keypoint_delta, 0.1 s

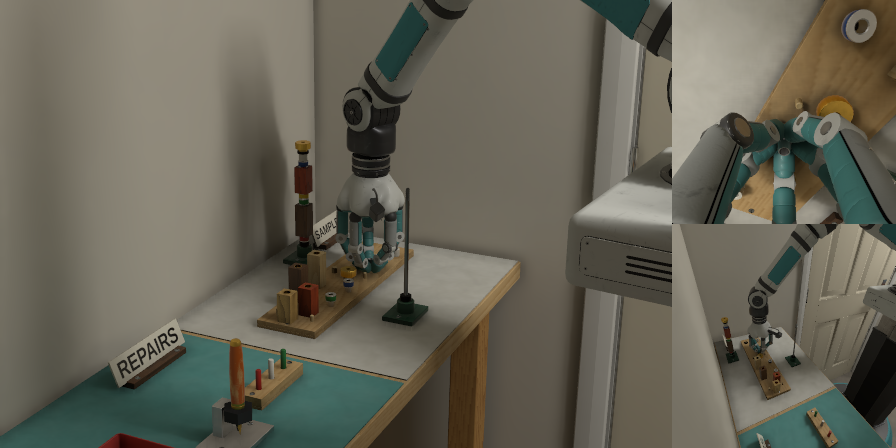R 52 656 1661, 0 100 0, -64 0 77, 10, tips 0 -11 146, 11 -4 146, 9 10 146, -8 12 146, -12 -5 146. Camera 683, 0 34 94, 100 0 0

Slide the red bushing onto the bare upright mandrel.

R500501500494500506507500491t500513492i483506489m488484488r512483487l518506488
